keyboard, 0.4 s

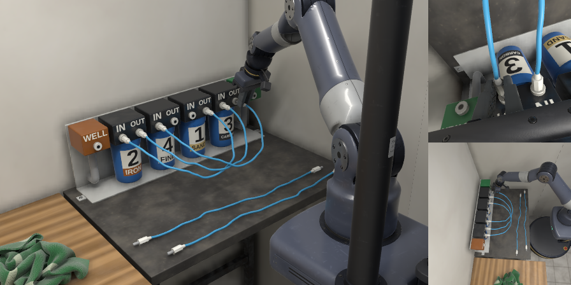R 71 584 1510, -25 91 32, -79 0 -61, 14. Base. Camera 1557, -2 43 90, 100 4 0

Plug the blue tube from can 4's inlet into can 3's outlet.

> a4 r1 w5 x14
